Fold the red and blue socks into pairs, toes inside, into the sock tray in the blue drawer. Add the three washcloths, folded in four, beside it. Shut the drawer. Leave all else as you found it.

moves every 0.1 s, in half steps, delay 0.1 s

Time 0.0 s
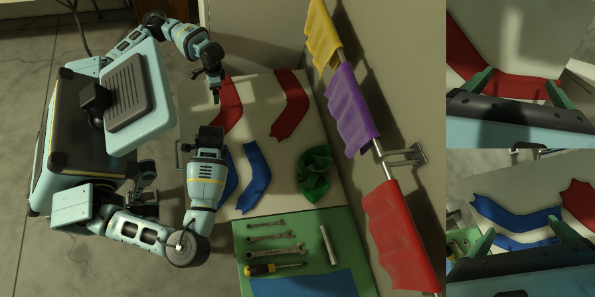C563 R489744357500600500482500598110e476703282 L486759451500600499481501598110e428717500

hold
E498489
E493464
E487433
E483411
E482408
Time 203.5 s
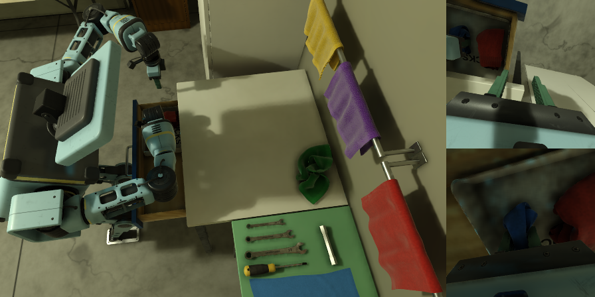C563 R430800410500600500486500599022e448733336 L426759463500600500485500599050e366717510

hold
hold
R500498500500498500511
R500496500500498500523
hold
hold
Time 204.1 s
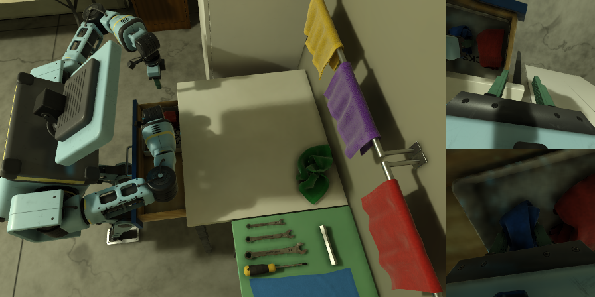C563 R430800410500600500485500599046e448733336 L426759463500600500485500599050e366717510

hold
R500500500500500500512
hold
hold
hold
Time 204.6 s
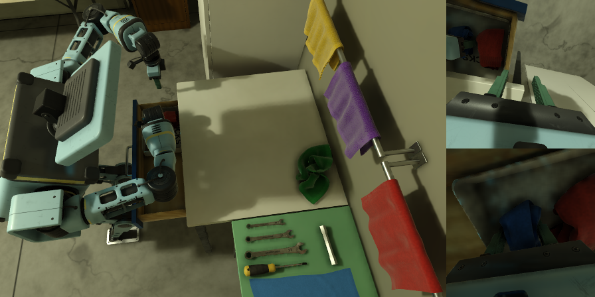C563 R430799410500600500485500599058e448733336 L426759463500600500485500599050e366717510

hold
hold
hold
hold
R500494500
R500484500
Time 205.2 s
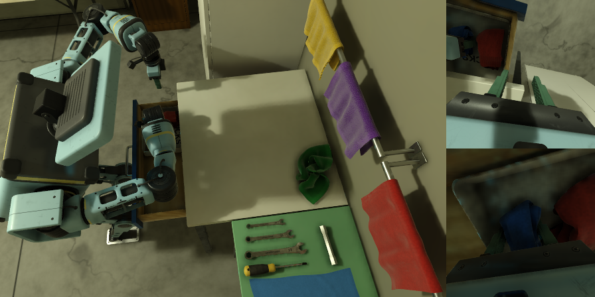C563 R430799410500600500485500599058e448733336 L426759463500600500485500599050e366717510

R500472500
R500464500
R498458500
R498456500500500500492
R498452496
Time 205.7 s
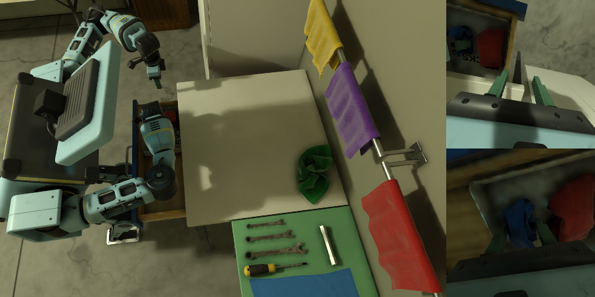C563 R429791410500600500485500599058e448729336 L426759463500600500485500599050e366717510

R499450492
R500442482
R501438472
R502436460
R505440452500502500482
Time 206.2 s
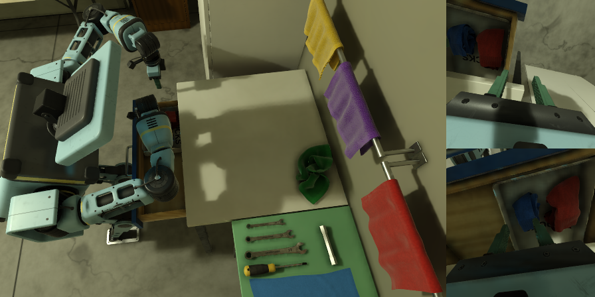C563 R429775406501600500485500599050e450721332 L426759463500600500485500599050e366717510

R507450450
R507462450
R509468447
R511474445
R512476439
